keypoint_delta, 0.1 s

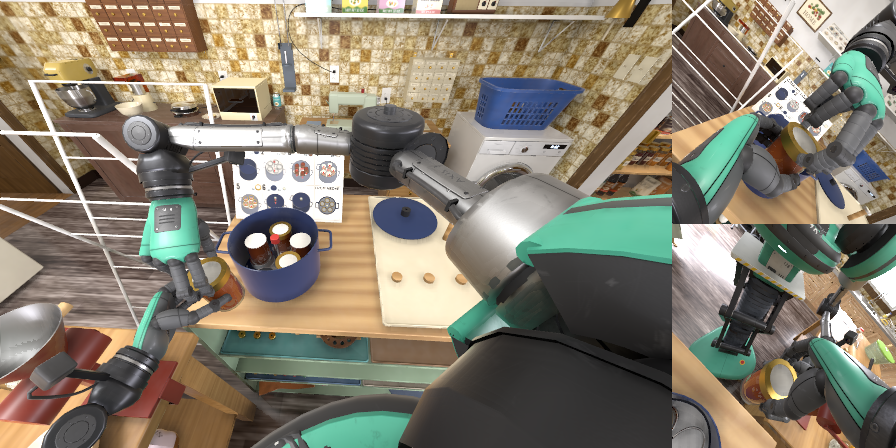R -224 333 232, -1 100 2, 22 2 -98, 61, tips 16 10 125, 24 86 126, 6 86 125, -10 40 59, -21 40 53. L -224 378 232, 77 13 63, 63 1 -78, 56, tips 14 -12 124, 21 -82 125, 4 -84 125, -13 -84 122, -29 -79 110. Base. Head -32 42. Camera 599, 1 68 73, 100 -1 0

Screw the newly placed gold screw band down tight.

R500500499528501487472500514t500534493i499485499m500486497r500501499l500501499 L501499501490500512509501489t506455486i499524495m500516497r501507499l501501500 B500500500
